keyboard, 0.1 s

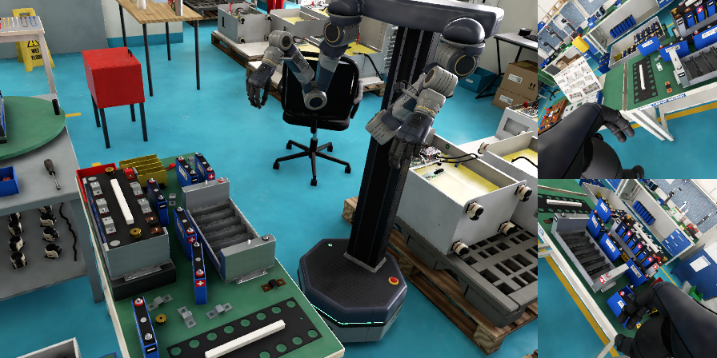R 5 645 1481, 0 100 0, -65 0 -76, 13, tips 15 33 124, 23 61 126, 6 61 125, -10 40 66, -21 39 60. L 405 607 1050, 0 100 0, 65 0 76, 40, tips 15 -19 124, 24 -74 126, 6 -74 125, -10 -40 66, -21 -39 59. Base. Camera 962, 3 55 83, 100 -6 0

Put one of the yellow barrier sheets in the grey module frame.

R> d2 r1 L> d2 B 6 -9 0.2
